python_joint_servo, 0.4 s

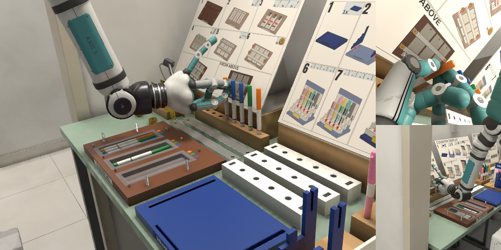R joints 8 39 125 9 -71 88, 704 -122 122, 96 -27 -4, -27 -96 0, 8, tips 0 -10 146, 110 -36 130, 7 11 147, -7 11 147, 20 7 93. Torso joints 571. Base. Camera 205 -822 392, 45 81 -39, 85 -52 -9
arm.servo_j([0.134, 0.677, 2.174, 0.151, -1.246, 1.530])
arm.gripper.move(0.008)
arm.move_thumb(0.000, -0.010, 0.146)
arm.move_index(0.110, -0.036, 0.130)
arm.move_middle(0.007, 0.011, 0.147)
arm.move_ring(-0.007, 0.011, 0.147)
arm.move_little(0.020, 0.007, 0.093)
torso.move(0.571)
base.move(0.000, 0.000, 0.000)

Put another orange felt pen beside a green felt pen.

arm.servo_j([0.139, 0.504, 2.250, 0.150, -1.101, 1.506])
arm.gripper.move(0.000)
arm.move_thumb(0.000, -0.001, 0.140)
arm.move_index(0.111, -0.036, 0.129)
arm.move_middle(0.003, 0.003, 0.143)
arm.move_ring(-0.004, 0.003, 0.142)
arm.move_little(0.020, 0.007, 0.094)
